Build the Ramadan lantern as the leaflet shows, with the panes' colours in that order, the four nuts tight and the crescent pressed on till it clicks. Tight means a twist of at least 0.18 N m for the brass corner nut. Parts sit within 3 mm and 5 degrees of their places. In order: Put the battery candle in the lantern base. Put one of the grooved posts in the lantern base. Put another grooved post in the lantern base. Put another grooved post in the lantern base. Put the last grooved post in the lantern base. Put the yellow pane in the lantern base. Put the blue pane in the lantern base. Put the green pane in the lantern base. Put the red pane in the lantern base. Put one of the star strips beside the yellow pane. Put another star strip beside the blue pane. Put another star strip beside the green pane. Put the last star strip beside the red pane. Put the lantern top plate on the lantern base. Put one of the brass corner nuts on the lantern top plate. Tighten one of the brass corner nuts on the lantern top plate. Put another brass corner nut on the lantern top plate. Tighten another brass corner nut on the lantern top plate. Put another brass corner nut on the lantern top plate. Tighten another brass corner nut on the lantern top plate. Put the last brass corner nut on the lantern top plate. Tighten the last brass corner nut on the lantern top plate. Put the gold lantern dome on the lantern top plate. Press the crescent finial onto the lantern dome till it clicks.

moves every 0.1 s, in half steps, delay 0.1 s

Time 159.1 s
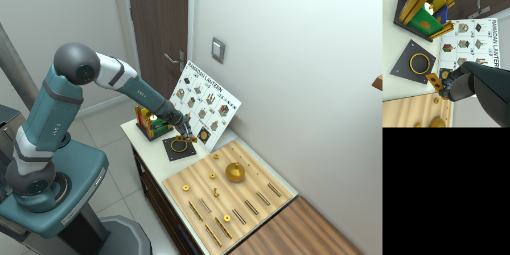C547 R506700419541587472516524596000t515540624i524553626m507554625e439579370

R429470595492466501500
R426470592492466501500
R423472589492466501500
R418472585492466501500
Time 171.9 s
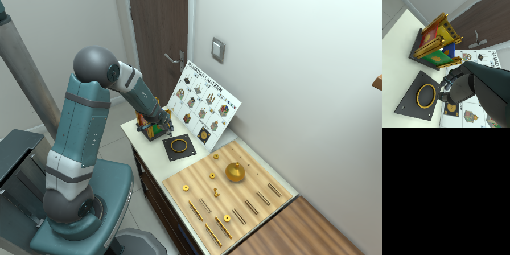C547 R488707428535593492498509600016t515531625i524562625m506562625e453578364

R563528415513536503500
R557532422510532504500
R537536448507520501500
R519538472503510500500
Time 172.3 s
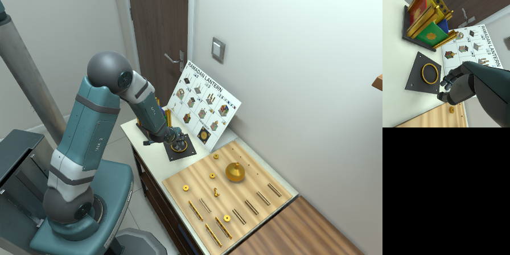C547 R499713412530595493522501598016t515531625i524562625m506562625e461579361

R509524489
hold
hold
R501500498
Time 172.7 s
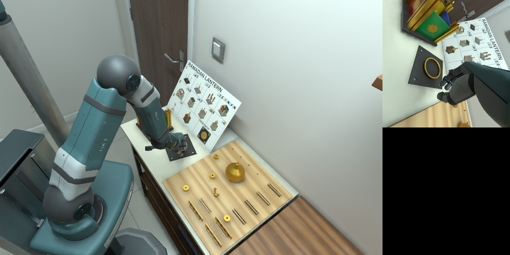C547 R500717410530595493524500597016t515531625i524562625m506562625e464583363

hold
hold
hold
R500500500
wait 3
